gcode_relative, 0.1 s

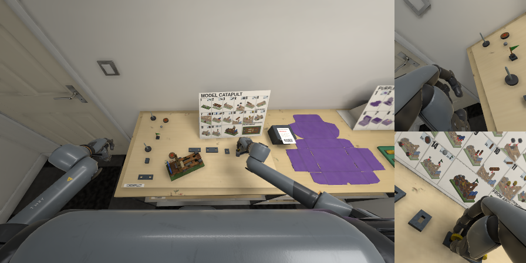R 483 -264 40, 1 1 -100, 100 -1 1, 13, tips 17 32 124, 25 62 125, 6 62 125, -13 40 67. L 393 421 183, 0 0 -100, -96 -26 0, 10, tips 17 -28 108, 26 -65 109, 6 -44 75, -13 -40 66. Base. Head 0 56. Camera 121 0 773, 56 0 -83, 0 -100 0

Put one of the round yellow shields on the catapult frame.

T1 G91 G1 X-0.1 Y0.1 Z-0.5 A0.0 B0.0 C0.0 S8.0
T1 M100 (thumb) 0.1 4.9 0.0
T1 M100 (index) 0.1 -3.2 0.2
T1 M100 (middle) 0.0 -2.7 0.5
T2 G91 G1 X0.0 Y0.0 Z0.0 A0.0 B0.0 C0.0 S10.7
